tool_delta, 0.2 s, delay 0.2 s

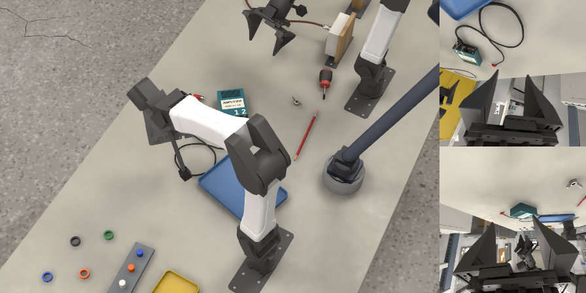R 114 1419 1341, -47 76 -45, 78 11 -62, 75. L -115 1419 1033, 0 81 59, -98 12 -16, 54. Camera 1524, 0 82 58, 100 0 0

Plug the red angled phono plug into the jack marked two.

R469520542472496455500 L435466570515517526472
